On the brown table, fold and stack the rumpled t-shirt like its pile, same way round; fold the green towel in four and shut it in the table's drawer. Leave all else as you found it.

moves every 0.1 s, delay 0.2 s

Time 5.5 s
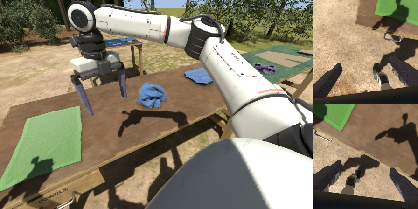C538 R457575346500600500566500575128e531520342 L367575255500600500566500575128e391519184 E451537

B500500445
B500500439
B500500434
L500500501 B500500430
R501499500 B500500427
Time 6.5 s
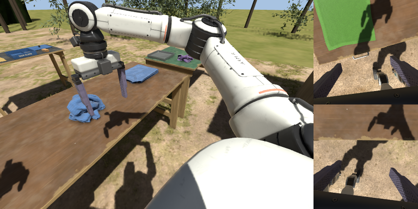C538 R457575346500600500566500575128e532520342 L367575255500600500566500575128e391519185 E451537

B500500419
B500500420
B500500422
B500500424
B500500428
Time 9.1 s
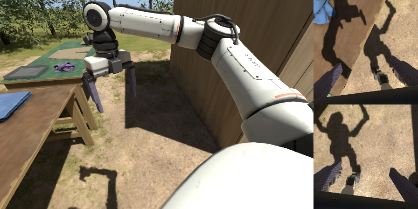C538 R476575351500600500577500564128e549520336 L373575275500600500577500564128e386519202 E460537

E638500
E627500
E604500
E571500
hold
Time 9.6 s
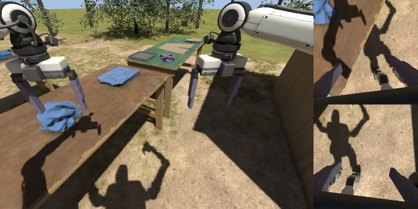C538 R569575334500600500600500493128e611520273 L442575350500600500600500493128e400519288 E504537

hold
hold
hold
hold
hold
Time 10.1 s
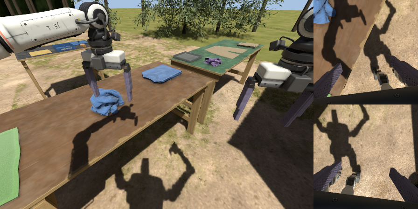C538 R582575324500600500598500480128e616520258 L458575357500600500598500480128e409519301 E512537

hold
B502500500
B508500500
B516500500
B525500500
B533500501
B541500501
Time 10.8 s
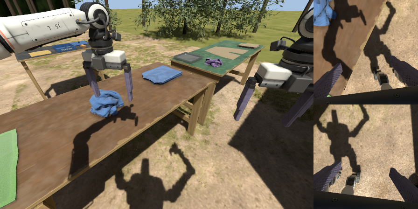C538 R582575324500600500598500480128e616520257 L458575357500600500598500480128e409519300 E512537

B547500500
B553500500
B558500501
B562500501
B565500500
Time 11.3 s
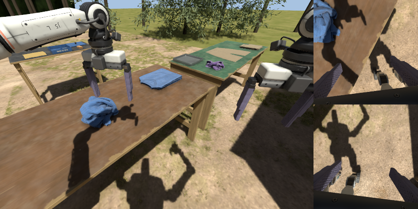C538 R582575324500600500598500480128e616520258 L458575357500600500598500480128e409519301 E512537

B567500500
B568500501
B568500501
B568500501
B566500501
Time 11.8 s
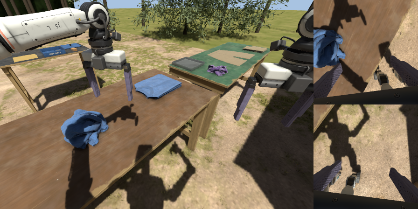C538 R582575324500600500598500480128e616520258 L458575357500600500598500480128e409519301 E512537

B562500500
B557500500
B552500501
B547500501
B540500500
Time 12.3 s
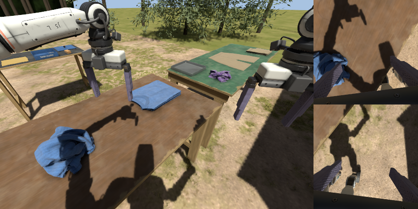C538 R582575324500600500598500480128e616520255 L458575357500600500598500480128e409519299 E512537

B533500500
B525500500
B517500500
B508500500
B502500503
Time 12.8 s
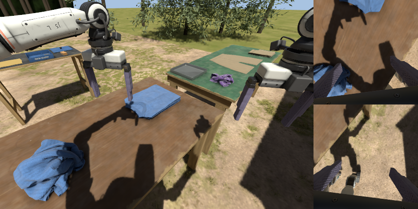C538 R582575324500600500598500480128e616520257 L458575357500600500598500480128e409519300 E512537

B499500510
B499500520
R499500501 B500500530
L498500500 B501500539
R499500501 B501500547
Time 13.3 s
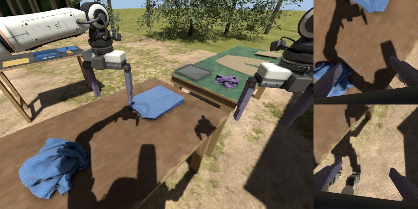C538 R582575324500600500598500480128e616520258 L458575357500600500598500480128e409519301 E512537

L499500500 B500500555
R499500500 B500500562
L499500500 B500500567
R499500500 B500500572
B500500576
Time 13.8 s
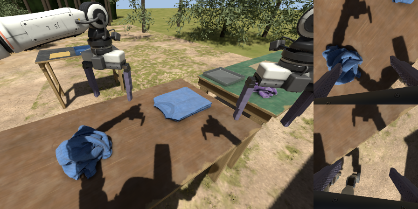C538 R582575324500600500598500480128e617520255 L458575357500600500598500480128e412519303 E512537

B500500578
B500500578
B500500578
L500500499 B500500577
B500500574
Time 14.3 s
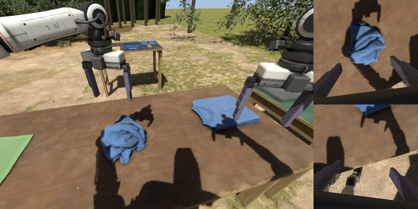C538 R582575324500600500598500480128e616520259 L458575357500600500598500480128e409519301 E512537

B500500569
B500500564
B500500558
B500500551
L501500500 B500500542
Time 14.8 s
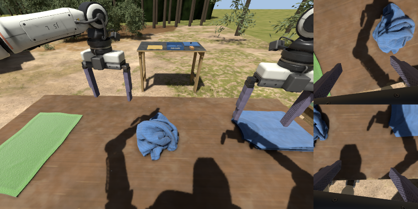C538 R582575324500600500598500480128e616520259 L458575357500600500598500480128e409519301 E512537

R501500500 B500500533
B500500524
R501500499 L501500501 B500500515
R501500499
L501500500
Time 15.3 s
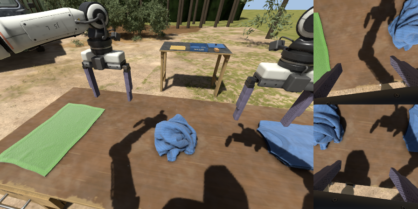C538 R582575324500600500598500480128e616520258 L458575357500600500598500480128e409519301 E512537

R501500500
hold
hold
E497501
E482509
E463519
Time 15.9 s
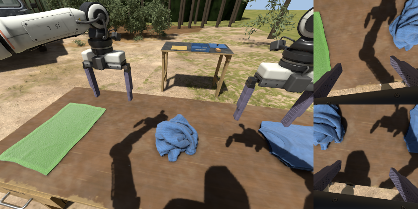C538 R582575324500600500598500480128e616520259 L458575357500600500598500481128e409519301 E511537

E452524
E461520
hold
hold
hold
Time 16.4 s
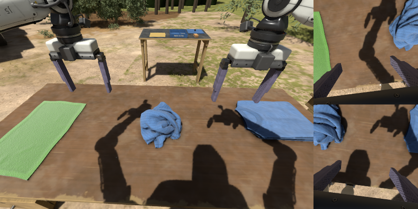C543 R562573339500600500600500499128e608517280 L434573348500600500600500499128e397517283 E501543

hold
hold
hold
R493506502501500500460
R486514505503500500460
R477523509504500500460
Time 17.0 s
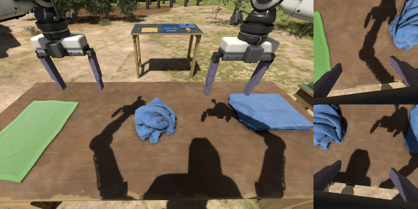C543 R559575340500600501600500500127e607518282 L433573347500600500600500500128e396516282 E500543

R472528511505500500460
R469530511506499500464
R469530512506499500500
R469530512506500500500e483508512
R469530512506500501500
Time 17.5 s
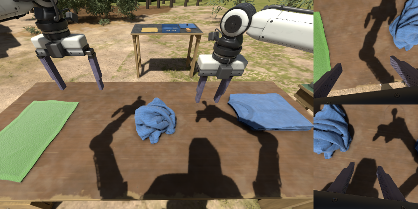C543 R543590346501599511600499501060e600523288 L433573347500600500600500500128e396516282 E500543

R469529511506499501500
R469529511506499500500
R469530512506500500500
R470529511506500501500
R476523509505500501500
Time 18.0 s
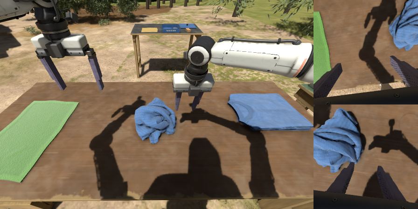C543 R528605352500598520600499501060e589530295 L433573347500600500600500500128e396516282 E500543

R483516506504500500500e485504505
R491508503e493502502
Re499500500
hold
hold
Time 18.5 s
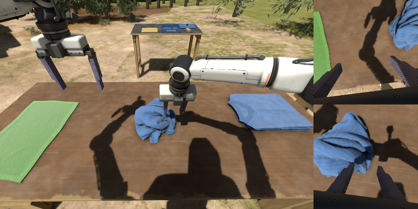C543 R520613355500597526600500501060e582533297 L433573347500600500600500500128e396516282 E500543

hold
hold
R501506496501500500486
R501513492502500500500
R502521488503499500500
R502527487504499500500
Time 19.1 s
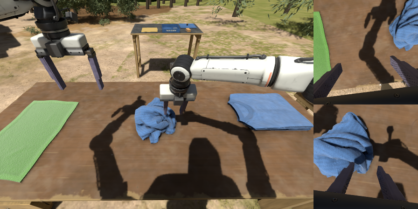C543 R520614353500596527600500501060e583534297 L433573347500600500600500500128e396516282 E500543

R502531490504500500500
R501532495504500501500
R500533501e496516501
R500532506501500500500e491516502
R499525508e491513502
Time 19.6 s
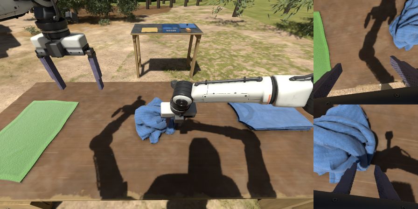C543 R521630349499594534600500502046e585542297 L433573347500600500600500500128e396516282 E500543

R500517507
R500508504
hold
hold
hold
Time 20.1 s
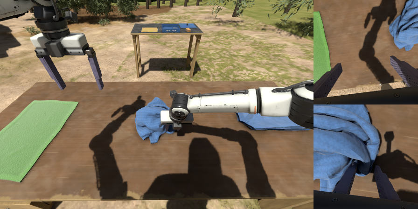C543 R521640352499594534600500502046e582546297 L433572347500600500600500500128e396516282 E500543

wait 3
R500501501500500500460
R500501501500500500460
R500501500500500500460
hold
R500500500500500500460
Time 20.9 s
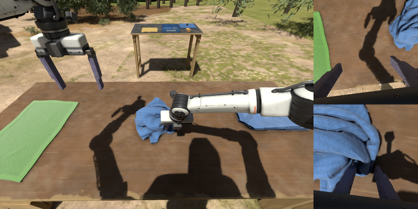C543 R521640352499594534600501502032e582546297 L433572347500600500600500500128e396516282 E500543

R500500500500500500490
R501500500500500499495
hold
R500500500500500500500
hold
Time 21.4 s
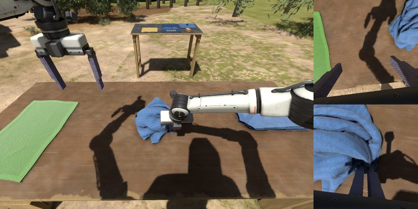C543 R521640352500594534600500502011e582546297 L433572347500600500600500500128e396516282 E500543

hold
hold
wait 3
R499492500502500500500
R499482500505500500500
R498471500508500500500
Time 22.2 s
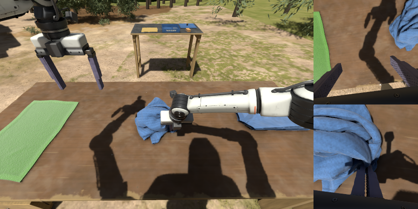C543 R521639352499594535600500502005e583546297 L433572347500600500600500500128e396516282 E500543

R497463499510500500500
R497459500511501500500e509480498
R497459499511501501500e508477497
R498459499511500500500
R498461499511500500500
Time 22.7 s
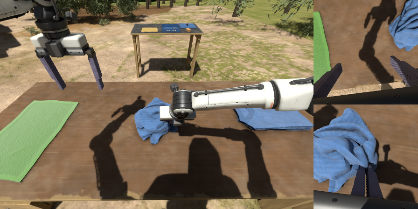C543 R519622352499586550600500501005e588536296 L433573347500600500600500500128e396517282 E500543

R497468500509500500500
R498478499506500500500
R499488500503500500500
hold
hold
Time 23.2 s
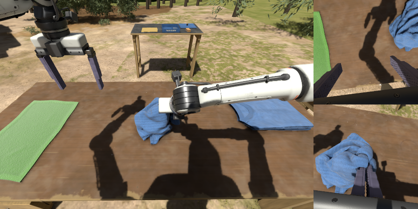C543 R518604351499577564600500501005e590530295 L433572347500600500600500500128e396516282 E500543

hold
hold
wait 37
R499489500503499501500
R498476500506498501500e507486496
R498462500508496501500
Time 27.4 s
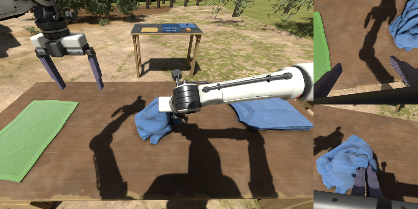C544 R518601351498575566600501503005e590529294 L433572347500600500600500500128e396516282 E500543

R497452500509495501500
R496448501511495502500
R496448501511495502500e511479489
R496448500511495502500e511478488
R496447500511495502500e511482488
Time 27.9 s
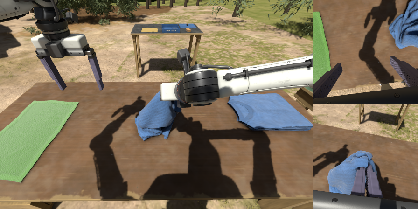C543 R516574351489561578599502512005e596519290 L433573347500600500600500500128e396516282 E500543

R497447501511495501500e511484488
R497447501511494501500e511485487
R496448500511494502500e512486486
R496447501512495502500e510487487
R497447501511495502500e509490488
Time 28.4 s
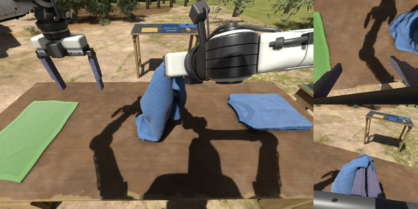C543 R514545351479543588597501522005e602510283 L433573347500600500600500500128e396516282 E500543

R497448501510495502500e508490488
R497448501509496503500e506488488
R497447500508497503500e503487489
R497448500507498502500e501488491
R497448501507498503500e500489492
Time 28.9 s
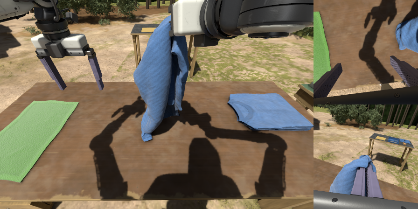C543 R513516352472527592596501529005e605503276 L433573347500600500600500500128e396516282 E500543

R497448501507497503500e500489492
R498448500507497502500e499489492
R498448500507498503500e498490493
R497448501507498503500e496490495
R497448501507497502500e496491496
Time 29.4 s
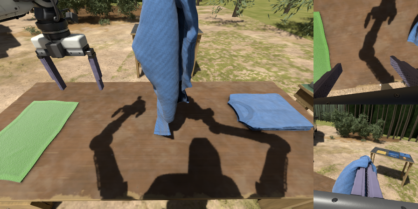C543 R511487352467514593594502533005e605496272 L433573347500600500600500500128e396516282 E500543

R498448501507497503500e495491496
R499448501507498503500e493490496
R498448500507498503500e492490497
R497448500508497503500e491490498
R498448501507497503500e489490499
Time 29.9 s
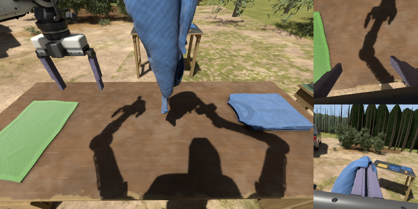C543 R510461353463503593593502537005e601490269 L433573347500600500600500500128e396516282 E500543

R499447501507498503500e487490499
R498448501507498503500e485490499
R498448501508498503500e484490500
R498450501508498502500e483490500
R499460501506498502500e485492500
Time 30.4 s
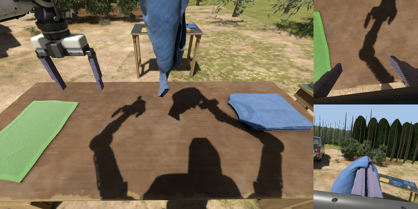C543 R509432353459489591591501541005e593484269 L433573347500600500600500500128e396516282 E500543

R500471501504498502500e489494500
R500484501
R500495500
R499500500501500500500
R500500500
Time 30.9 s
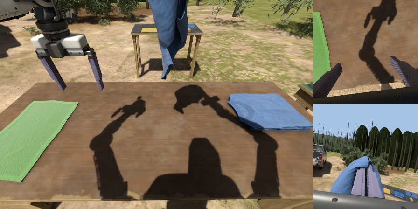C543 R509419354457483589590500543005e587481269 L433573347500600500600500500128e396516282 E500543

hold
E500497
E500478
E500448
E500417
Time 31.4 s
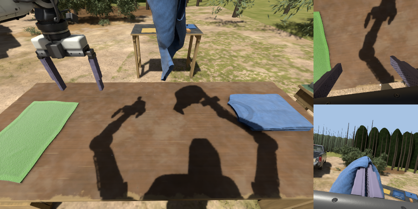C542 R509420354457483589590500543005e587482269 L433574347500600500600500500128e396517282 E500542

E500397
E500396
E500415
E500448
hold
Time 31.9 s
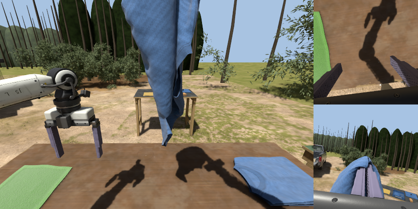C514 R508432352457483589590500543005e587494267 L433585345500600500600500500128e396529280 E500514

hold
hold
hold
hold
hold
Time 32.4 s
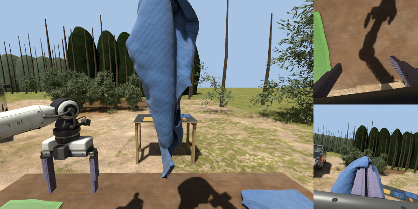C509 R508434352457483589590500544005e587496267 L433587345500600500600500500128e396531280 E500509

hold
hold
hold
hold
hold
hold
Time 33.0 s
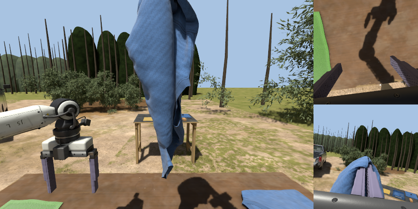C509 R508434352457483589590500544005e587496267 L433587345500600500600500500128e396531280 E500509

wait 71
E500494
E500473
E500441
E500413
E500401
E500410
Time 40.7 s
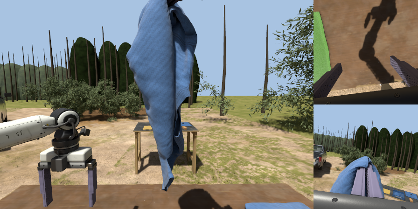C497 R508438354457483589590500544005e587501269 L433592346500600500600500501128e396536282 E500497

E500438
hold
hold
hold
hold
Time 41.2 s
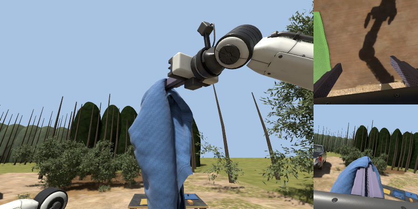C479 R508445358457483589590500544005e587507273 L433599350500600500600500501128e396542286 E500478

hold
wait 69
R502500502500503500500
R505500505500507500500
R508500507499511501500
R511499508498515501500
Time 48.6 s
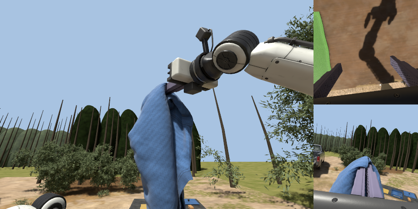C479 R509445359462483591592500539005e586507273 L433599350500600500600500501128e396542286 E500478

R512499509498516500500
R513499509499516500500
R513500509499517500500
R513500509499517500500
R512499508499516500500
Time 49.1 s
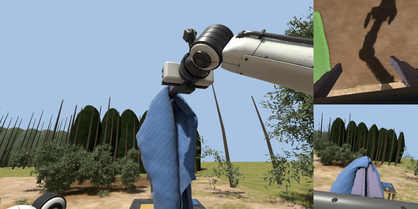C479 R516445364490486598599501511005e575502270 L433599350500600500600500501128e396542286 E500478

R512499508498516500500
R513500508498517500500
R513500508499517500500
R512499507499516500500
R511499506499515500500
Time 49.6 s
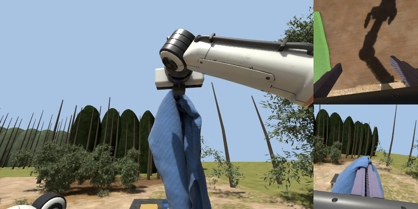C479 R524445369523490597597501477005e557500270 L433599350500600500600500501128e396542286 E500478

R508500504499512500500
R505500502500508500500
hold
R502499500
hold
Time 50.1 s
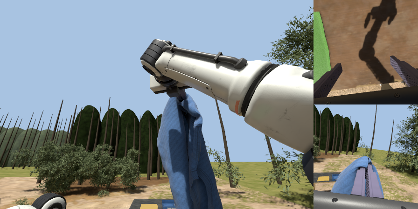C479 R526445371538491592593501462005e538504270 L433599350500600500600500501128e396542286 E500478

hold
R500500500
R500500500500501500500 E500504
E500522
E500550
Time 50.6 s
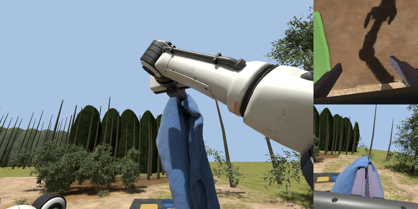C479 R527445371538491592592501462005e537504270 L433599350500600500600500501128e396542286 E500479

E500576
E500586
E500574
hold
hold
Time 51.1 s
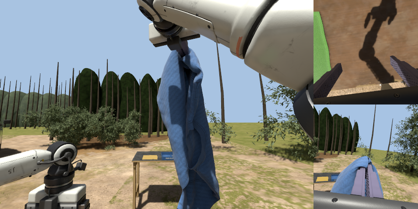C499 R527438366538491592592501462005e537497265 L433591346500600500600500501128e396535281 E500499

hold
hold
hold
hold
hold
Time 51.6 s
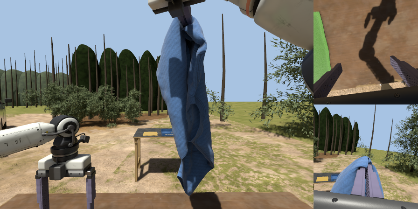C503 R527436366538491592592501462005e537495265 L433590345500600500600500501128e396533281 E500503

hold
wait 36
E500509
E500532
E500560
E500580
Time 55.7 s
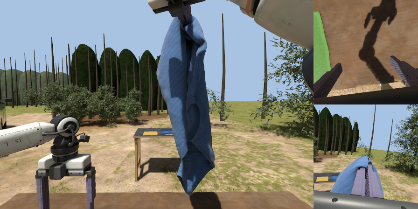C506 R527435366538491592592501462005e537494264 L433589345500600500600500501128e396532281 E500505

E500579
E500556
hold
hold
hold
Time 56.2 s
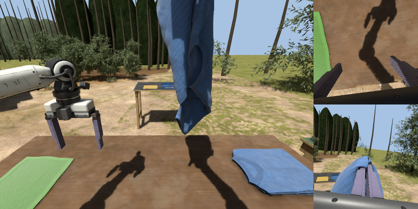C525 R527427365539491592592501461005e537486264 L433581345500600500600500500128e396524280 E500524

hold
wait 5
L503501499500500499500
L508502499499500497500
L513503498499501494500
L519505496499501492500
